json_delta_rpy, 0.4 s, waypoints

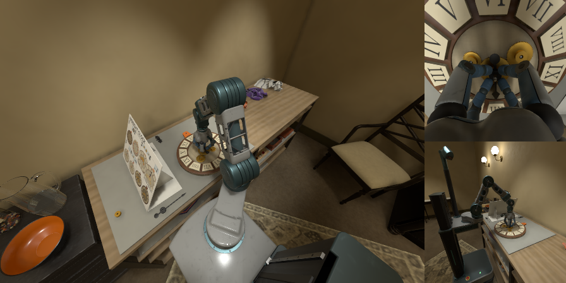R 469 -219 875, 0 0 -100, 72 69 0, 23, tips 0 -21 157, 21 0 157, 0 21 157, -21 0 157. Base. Head -41 48. Camera 0 112 1567, 51 -44 -74, -65 -76 0

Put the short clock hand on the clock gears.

{"arm": {"position": {"x": 0.0, "y": -0.2, "z": -0.8}, "rotation": {"roll": 0.0, "pitch": -0.1, "yaw": 0.0}, "grip": 0.20, "thumb": {"thumb_x": 0.0, "thumb_y": -4.9, "thumb_z": 0.3}, "index": {"index_x": 4.4, "index_y": 0.0, "index_z": 0.2}, "middle": {"middle_x": 0.0, "middle_y": 4.2, "middle_z": 0.4}, "ring": {"ring_x": -4.2, "ring_y": 0.0, "ring_z": 0.4}}}
